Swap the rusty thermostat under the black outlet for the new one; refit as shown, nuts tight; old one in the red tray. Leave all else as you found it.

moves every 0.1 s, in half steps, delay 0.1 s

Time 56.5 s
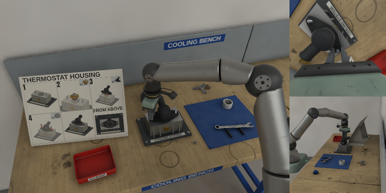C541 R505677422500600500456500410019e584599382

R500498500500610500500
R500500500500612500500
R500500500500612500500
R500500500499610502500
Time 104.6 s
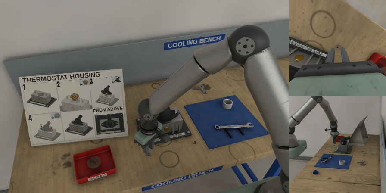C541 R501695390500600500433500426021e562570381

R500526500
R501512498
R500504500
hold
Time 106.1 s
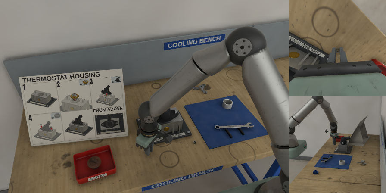C541 R501694389500600500450500413012e564570382

R506438527500402500500e559500532
R506450544500398500500
R507460555500396500500
R508466559500396500500
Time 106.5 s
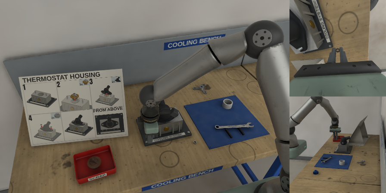C541 R503680395499600500521501402012e577569388

R510466560500396500500
R508468558500400500500e539534540
R509474556500406500500e534536538
R505488556500410500500e524542537
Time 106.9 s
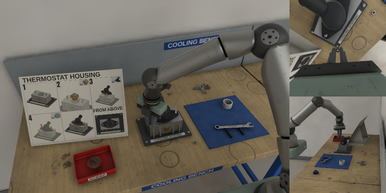C541 R505672408499600499584500445012e586575397

R501502555502416501500e513546536
R498510546502436501500
R498510531500458500500
R499506515500478500500
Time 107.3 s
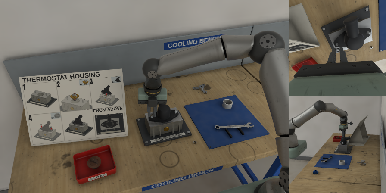C541 R505672421500600499600500506012e590586405

hold
hold
hold
R500506500
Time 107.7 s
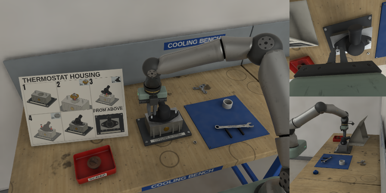C541 R505672422500600499599500513012e590586406

R500512500
R498514499
R500514500
R500514500
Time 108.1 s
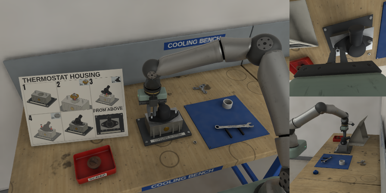C541 R505674422500600499599500512012e590587406

R500512500
R500508500
hold
hold
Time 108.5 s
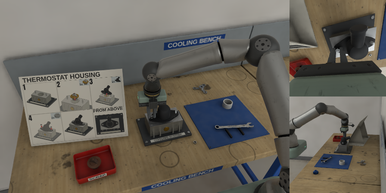C541 R505677422500600499599500512012e589588407

R500502500500528500500
R500502500500560500500
R500502500500588500500e489478484
R500502500500606500500
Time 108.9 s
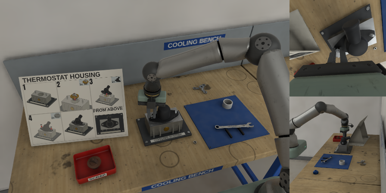C541 R505677422499600499596501471012e588585404

R500502500500612500500
R500502500500614500500e481470475
R500502500500614500500
R500502500500614500500
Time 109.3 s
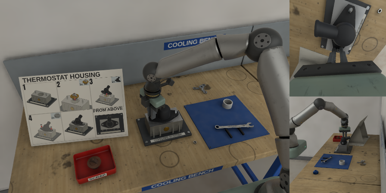C541 R505677422499600500550501413012e585579400

R500502500498614499500
R500502500498614499500e477480474
R500502500501616498500
R500502500501616498500
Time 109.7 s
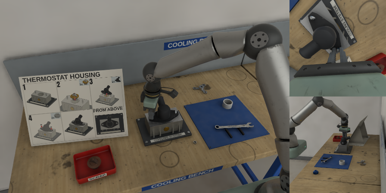C541 R505677422500600500454500411012e578572392

R500502500500614500500
R500502500500614500500e478486476
R500502500500614500500
R500502500500614500500
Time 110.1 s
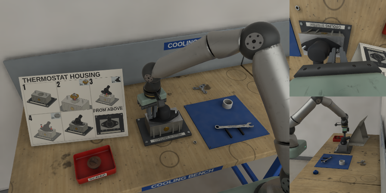C541 R505677422500600501402500478012e572569386

R500502500500614500500
R500502500500614500500
R500502500500614500500
R500502500500614500500e480494479
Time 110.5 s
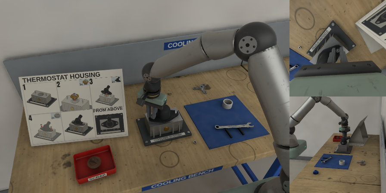C541 R505677422501600500421500561012e566566379

R500502500500614500500
R500502500500614500500
R500502500500614500500
R500502500500612500500
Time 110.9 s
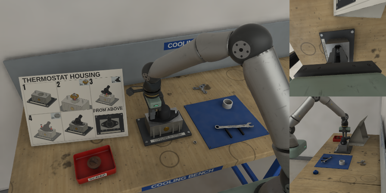C541 R505677422500600500497500600012e561565374

R500502500500594500500
R500502500500572500500
R500500500500540500500
hold
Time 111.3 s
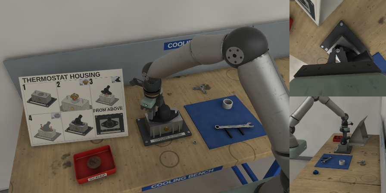C541 R505677422500600500550500587012e557565370

R500500500500502500500
hold
hold
R500500500500500500510
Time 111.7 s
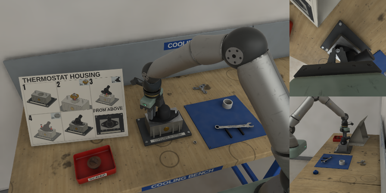C541 R505677422500600500550500586012e557565370

R500500500500500500507
hold
hold
R500500500500494500500
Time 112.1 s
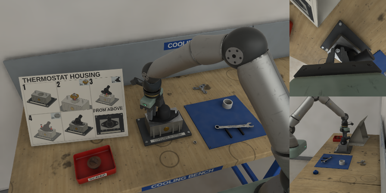C541 R505677422500600500550500586019e557565370

R500500500500470500500
R500500500500442500500
R500500500500416500500
R500500500500398500500
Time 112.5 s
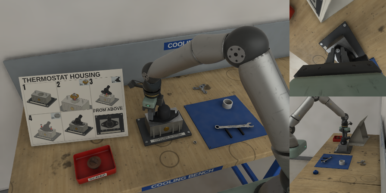C541 R505677422500600500512500599019e559565372

R500500500500390500500
R500500500500388500500
R500500500500388500500
R502500501500390500500e528506530
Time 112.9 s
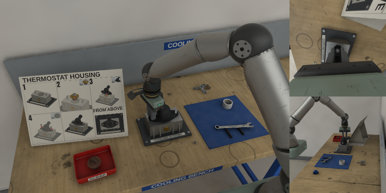C541 R505677422500600500433500574019e564566377

R500500500500390500500
R500500500500388500500
R500500500500388500500
R500500500500388500500
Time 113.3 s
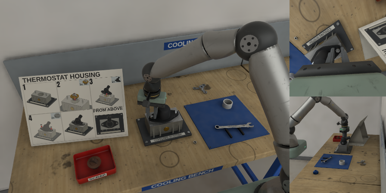C541 R505677422500600501400500498019e570567383

R500500500500388500500e528516530
R500500500500388500500
R502500501500390500500
R500500500500390500500
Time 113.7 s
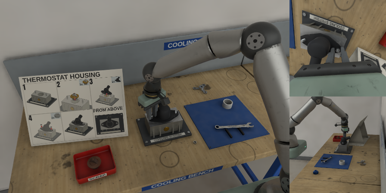C541 R505677422500600500436500423019e576570389

R498500499500388500500e525522532
R500502500500388500500
R500502500500388500500
R500500500500388500500
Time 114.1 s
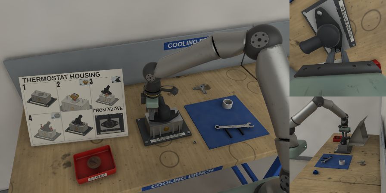C541 R505677422499600500506500400019e580574394

R500500500500388500500e524528531
R500500500502388501500
R500500500502390501500
R500500500500392500500e518532527
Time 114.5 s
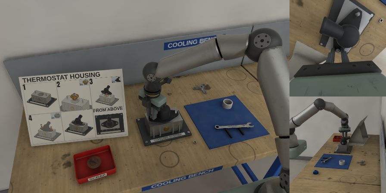C541 R505677422499600500580500439019e585580400

R500502500500408500500
R500502500500428500481
R501500498500460500500
R500500500500488500500
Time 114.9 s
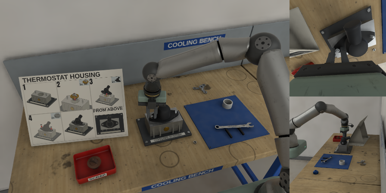C541 R505677422500600499600500500012e588586405

hold
R500500500500506500500
R500500500500530500500
R500500500500558500500e493486489
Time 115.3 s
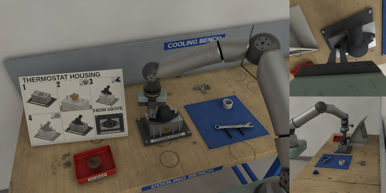C541 R505677422500600499600500495012e588586405

R500500500500584500500
R500500500500602500500
R500500500500610500500e481472475
R500500500500612500500
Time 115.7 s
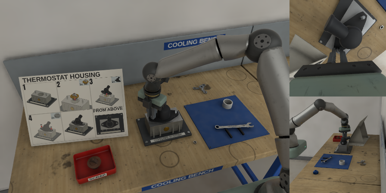C541 R505677422499600500567500426012e584579400

R500500500500612500500
R502500501500612500500
R502500501498612499500e479478474
R500500500498612499500
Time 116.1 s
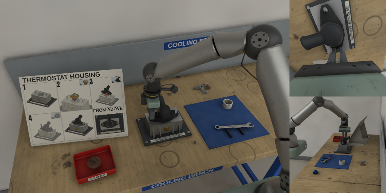C541 R505677422499600500488500401012e579573394

R500500500500610500500
R500500500500610500500
R502500501498612499500e477486475
R500500500500612500500
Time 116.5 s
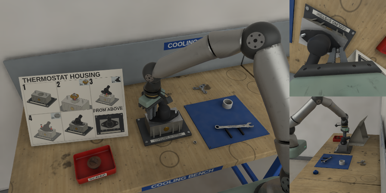C541 R505677422499600500424500435012e575570389

R500500500500612500500
R501500498500612500500
R501500498500612500500e478492478
R501500498498610499500
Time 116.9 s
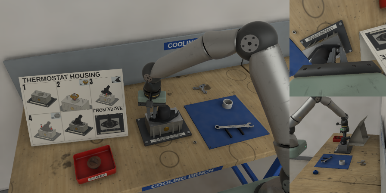C541 R505677422500600501404500527012e568567381

R500500500498610499500
R500500500500612500500
R500500500500612500500
R500500500500612500500
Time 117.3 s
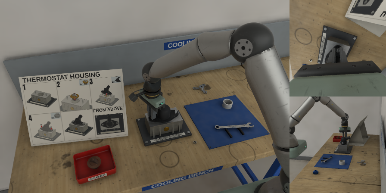C541 R505677422500600500457500590012e562565376

R500500500500612500500
R500500500500608500500e481498481
R500500500500592500500
R500500500500570500500
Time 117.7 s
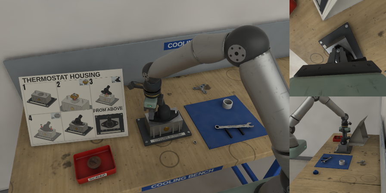C541 R505677422500600500534500594012e558565371

R500500500500538500500
R500500500500512500500
hold
hold
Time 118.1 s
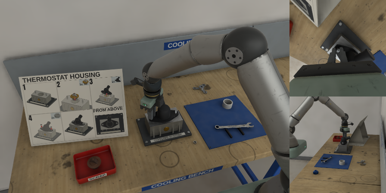C541 R505677422500600500550500586012e557565370

R500500500500500500510
R500500500500500500507
hold
hold
R500500500500484500500
